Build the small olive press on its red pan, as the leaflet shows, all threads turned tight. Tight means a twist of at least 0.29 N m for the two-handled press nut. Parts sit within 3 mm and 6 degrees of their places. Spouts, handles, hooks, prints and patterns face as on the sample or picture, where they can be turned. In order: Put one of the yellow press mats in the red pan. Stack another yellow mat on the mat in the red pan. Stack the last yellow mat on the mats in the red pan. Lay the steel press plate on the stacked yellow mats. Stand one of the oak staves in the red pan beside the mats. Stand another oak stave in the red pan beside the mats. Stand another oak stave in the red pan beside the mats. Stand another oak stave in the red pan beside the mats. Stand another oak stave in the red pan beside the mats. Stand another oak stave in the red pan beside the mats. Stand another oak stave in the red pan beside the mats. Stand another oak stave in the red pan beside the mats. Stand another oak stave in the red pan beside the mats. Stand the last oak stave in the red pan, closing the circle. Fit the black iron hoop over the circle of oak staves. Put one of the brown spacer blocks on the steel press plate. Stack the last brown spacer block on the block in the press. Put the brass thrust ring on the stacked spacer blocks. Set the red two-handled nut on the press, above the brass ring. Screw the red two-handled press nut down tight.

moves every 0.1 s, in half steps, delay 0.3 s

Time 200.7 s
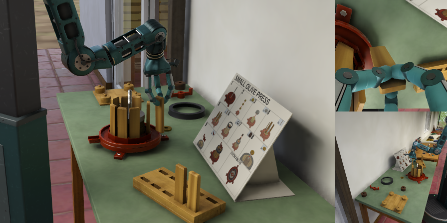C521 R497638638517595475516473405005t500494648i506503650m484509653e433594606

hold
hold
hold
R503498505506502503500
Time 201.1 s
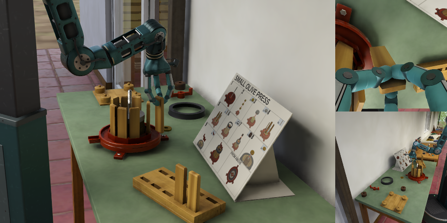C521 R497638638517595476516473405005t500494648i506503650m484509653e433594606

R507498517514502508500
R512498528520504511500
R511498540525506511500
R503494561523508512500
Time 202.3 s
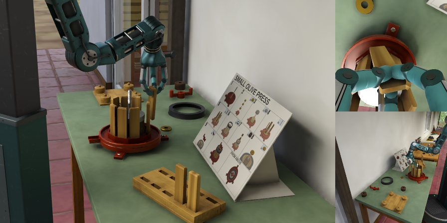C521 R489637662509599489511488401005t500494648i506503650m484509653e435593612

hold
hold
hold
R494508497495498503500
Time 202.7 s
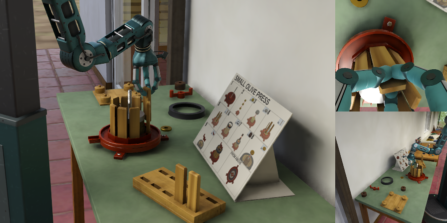C521 R485637662516597479510478403005t500494648i506503650m484509653e432594613

R490516494490498506500
R493520495491500505500
R497520499
R500520500
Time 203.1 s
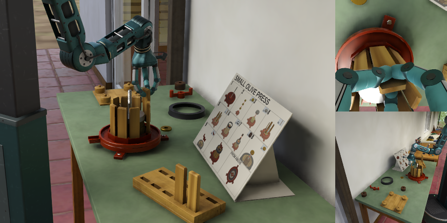C521 R484639662515596477511475404005t500494648i506503650m484509653e432594613

R500520500
R500524500
R500526500
R500518500
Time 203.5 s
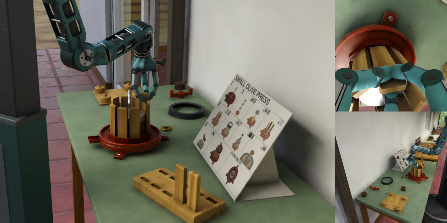C521 R484643662513596474511473404005t500494648i506503650m484509653e432593613

hold
hold
hold
Rt500518487i472484474m536479471
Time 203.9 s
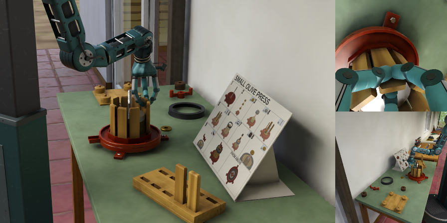C521 R484648662513596474511473404005t500494648i506503650m484509653e431594613

Rt500503496i488493489m521488486
Rt500486502i509505500m501499497
Rt500480505i517510503m494504500
Rt500479505i519511503m493504500
Ri516509503m493504501
Rt500497501i505503501m497502501
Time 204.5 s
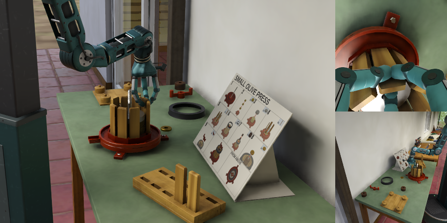C521 R484648662513596474511473404008t500491648i507504649m483510652e431594613

Rt500502500
R500486500i498499500m501500500
R500458500i498499500
R502448499502508499500
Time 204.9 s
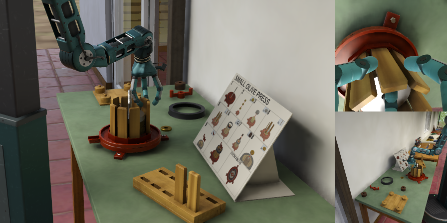C521 R484647662513596474511473404041t500471653i525515652m476514652e431594613

R502462496507520500500
R509476488513530502500
R515482478513536502500
R521486465512536500500
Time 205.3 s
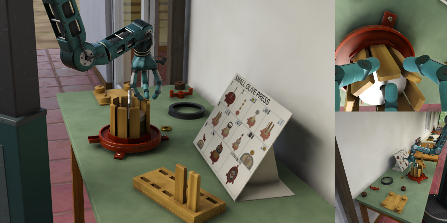C521 R484640661513596475509474404037t500474653i523513652m477513652e432593613

R527490452510536501500
R528494440507536500500
R529496430506536499500
R528498424506536499500
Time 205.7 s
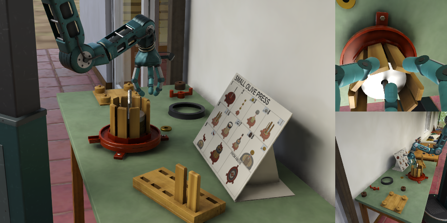C521 R487636657506598482484483403037t500474653i523513652m477513652e431594610

R527500419506536499500
R525500416506536499500
R523502413503538498500
R520504410503538498500
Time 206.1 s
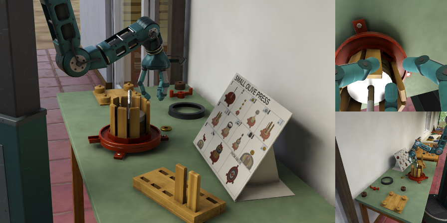C521 R493635642501599487458489410037t500474653i523513652m477513652e429595604

R517502409503538498500
R517502409502536499500
R519504408502536499500
R519504408501538497500
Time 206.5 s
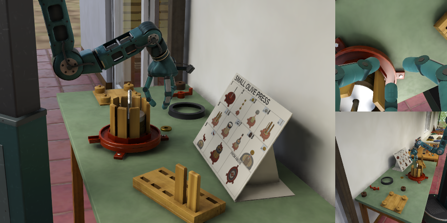C521 R498635623499600491434493425037t500474653i523513652m477513652e426596599

R519502408501538497500
R520502407502536499500
R519502406502536499500
R518502407499538498500
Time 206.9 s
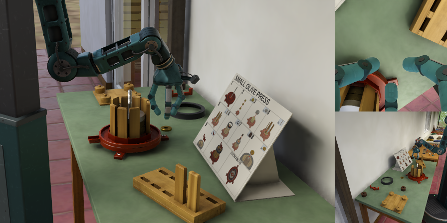C521 R501636606498600494417495444037t500474653i523513652m477513652e425596596

R518502407499538498500
R517504405499536498500
R518504404499536498500
R517506405501538497500
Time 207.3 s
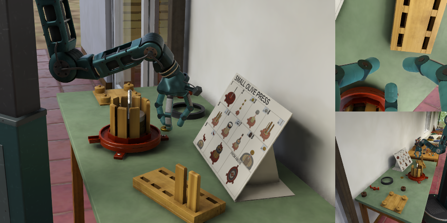C521 R506637582498600497404497473037t500474653i523513652m477513652e428596593

R516506408501538497500
R517510409501536497500
R516514412501536497500
R512514426501530497500
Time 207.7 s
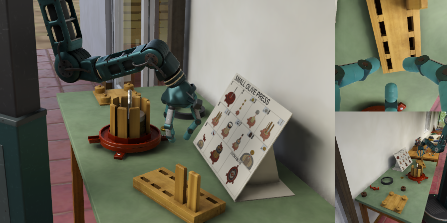C521 R510638561498600499400498501037t500474653i523513652m477513652e434594587

R509512448499522498500
R506508471499512498500
hold
hold
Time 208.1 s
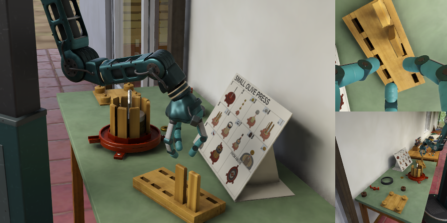C521 R513640542500600501404499527037t500474653i523513652m477513652e440592580

hold
hold
R498522501
R497544499498500501500
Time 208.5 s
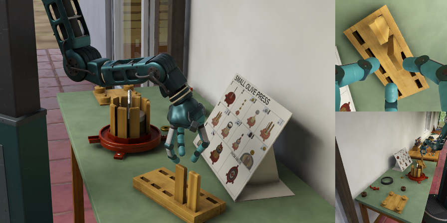C521 R514641538500600500405500533037t500474653i523513652m477513652e441591579

R497550499
R500542500
R501524502
hold
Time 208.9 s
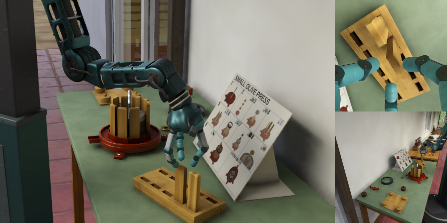C521 R513646539500600500405500532037t500474653i523513652m477513652e441591579

hold
hold
Rt500503500i498499500m502499500
Rt500505500i496497500m504498500
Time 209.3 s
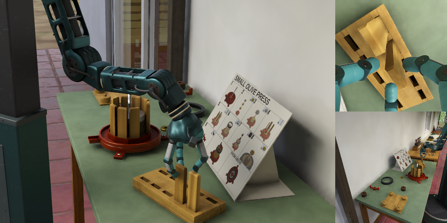C521 R514652539500600499405500532037t500474653i523513652m477513652e441591579

Rt500505500m504498500
Rt500505500i496497500m504498500
Rt500505500i496497500m504498500
Rt500505500i496497500m504498500
Rt500505500i495497500m504498500
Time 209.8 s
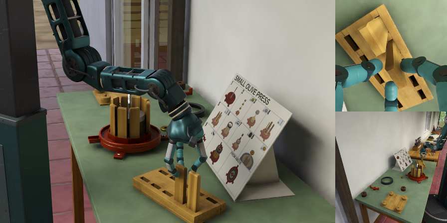C521 R514652539500600499405500532028t500479653i519511653m480511652e441591579

Rt500505500i495497500m504498500
Rt500501500i500500499m504497500
Ri500500499m505497500
Rt500499499m505497499
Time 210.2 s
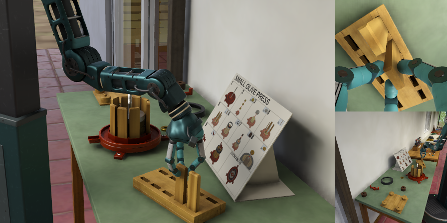C521 R514652539500600499405500532018t500484653i516509653m484509653e441591579

Rm506497499
Rt500507497i492495496m508496496
Rt500519491i477487486m521488485
Rt500528482i465480472m532482471
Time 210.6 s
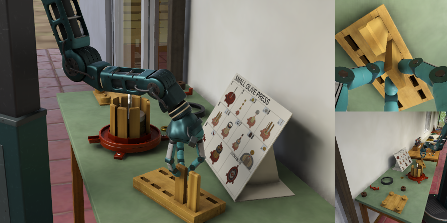C521 R514652539500600499405500532016t500484653i517510653m488507653e441591579

Rt500527481i462478467m533481468
R500498500t500523483m531482470
R500484500t500522484m530483471
R500470500
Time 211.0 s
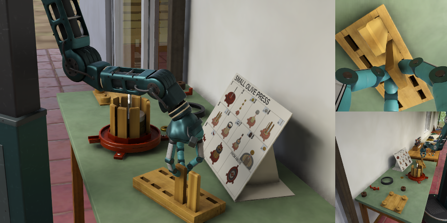C521 R513652539500600499405500532005t500493649i516510652m494503649e441591579

R500466500
R500468500
R500480500
R500494500
